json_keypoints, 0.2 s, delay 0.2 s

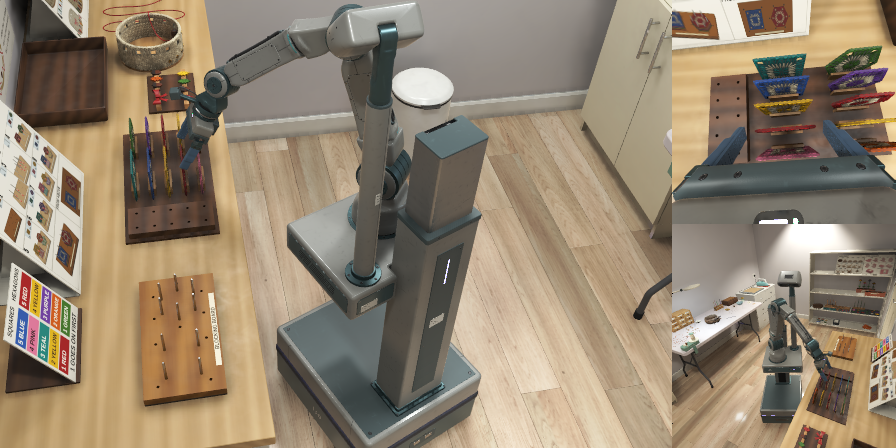R 405 375 128, 19 46 -87, 92 -40 0, 110. Base. Camera -1066 977 1458, 56 -42 -71, -56 -82 4
{"arm": {"points": [381.9, 320.2, 232.0, 345.2, 400.6, 127.9, 464.6, 349.1, 127.4]}, "base": [0.0, 0.0, 0.000]}

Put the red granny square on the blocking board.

{"arm": {"points": [382.3, 320.5, 207.5, 346.5, 401.2, 103.3, 465.9, 349.7, 103.6]}, "base": [0.2, 0.1, 0.000]}
